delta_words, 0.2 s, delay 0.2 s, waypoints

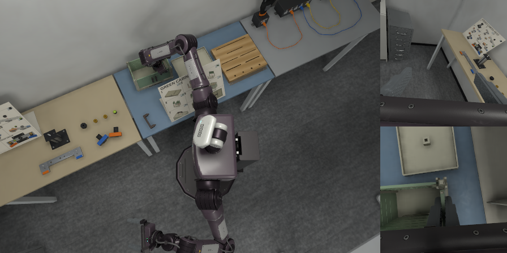R -137 1476 805, 33 93 14, 40 0 -92, 5. L -251 1227 -160, -90 42 11, -3 -33 94, 110. Base. Camera 2406, 2 96 27, 100 -2 0

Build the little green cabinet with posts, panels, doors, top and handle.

R right 0 tipaway 0 open 27 L right 0 cw 1 B500500500
